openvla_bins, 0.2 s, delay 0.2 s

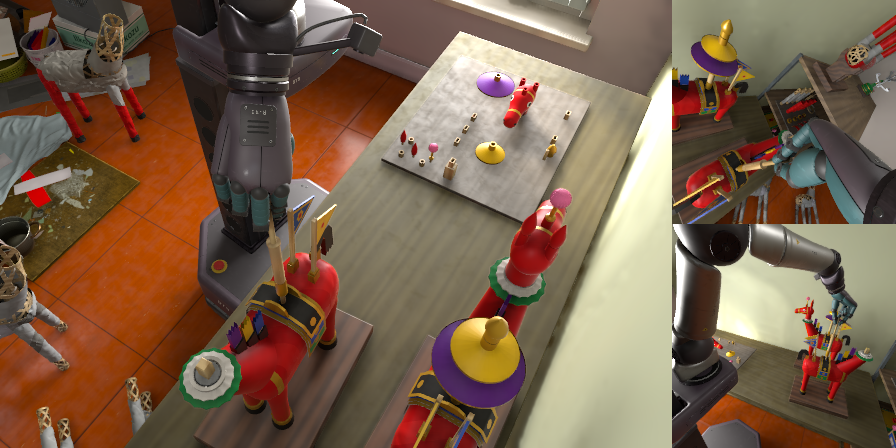R -74 -16 608, -11 55 83, 4 84 -55, 0, tips 14 39 124, 23 48 125, 6 55 125, -10 40 64, -21 39 58. Base. Camera 1672, 0 -58 -81

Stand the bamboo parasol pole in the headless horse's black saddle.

128 133 136 128 128 128 0 128 128 128 128 128 128 128 128 128 128 128 128 128 128 128 128 128 128
